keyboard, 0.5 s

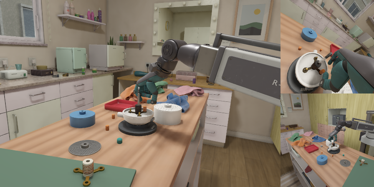R 24 194 703, 0 100 0, -69 0 72, 12, tips 17 26 104, 17 69 105, 6 36 86, -9 31 78, -18 32 70. Base. Camera 284, 1 22 98, 100 -3 0

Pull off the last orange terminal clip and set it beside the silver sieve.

> d1 f26 s2 x7 thumb 1 5 0 index 1 -5 -1
